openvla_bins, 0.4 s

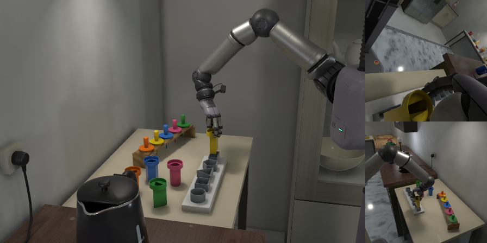R 109 35 1416, 2 94 35, 28 33 -90, 45, tips 13 9 105, 20 68 105, 5 67 105, -9 36 47. Base. Camera 658, -2 -94 -34

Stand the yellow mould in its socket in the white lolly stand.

129 143 133 127 127 130 97 128 128 128 128 128 128 128 128 128 128 128 128 128 128 128
